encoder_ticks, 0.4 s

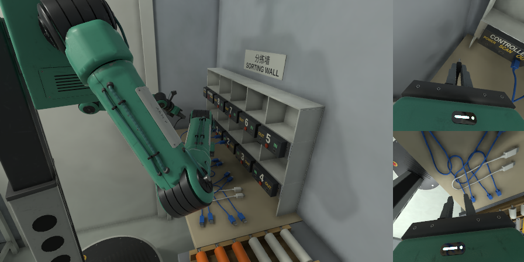R joints 17 34 -48 111 36 -110 2, 393 -219 116, -16 -19 -97, 77 -64 -1, 26. L joints 8 28 -21 93 2 -48 38, 648 332 121, 75 9 -66, 12 -99 0, 12. Torso joints 861. Base. Camera 0 -775 605, 51 75 -42, 83 -56 1
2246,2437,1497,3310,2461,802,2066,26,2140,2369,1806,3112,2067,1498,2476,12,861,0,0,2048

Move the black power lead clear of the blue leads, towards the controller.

2246,2437,1497,3310,2461,802,2066,26,2255,2373,1714,2921,2248,1554,2333,0,861,0,0,2048
